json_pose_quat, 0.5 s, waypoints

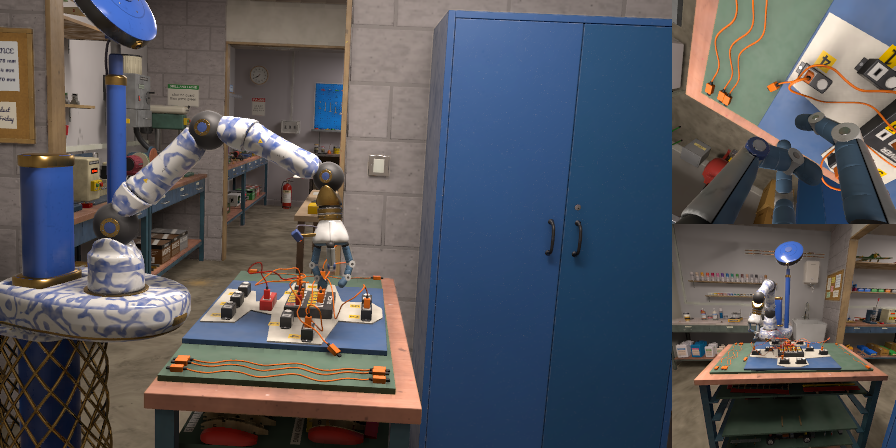R 619 87 176, 14 -12 -98, -32 94 -16, 34, tips 0 29 102, 20 12 147, -20 11 147. Base. Camera 1150 -1338 555, -34 93 -15, 93 35 4
{"arm": {"position": [0.619, 0.087, 0.176], "rotation": [0.057, -0.165, 0.982, -0.073], "gripper": 0.034, "thumb": [0.000, 0.029, 0.102], "index": [0.020, 0.012, 0.147], "middle": [-0.020, 0.011, 0.147]}, "base": [0.000, 0.000, 0.000]}

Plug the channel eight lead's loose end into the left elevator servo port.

{"arm": {"position": [0.643, 0.050, 0.109], "rotation": [0.047, -0.466, 0.880, -0.085], "middle": [-0.019, 0.012, 0.146]}}
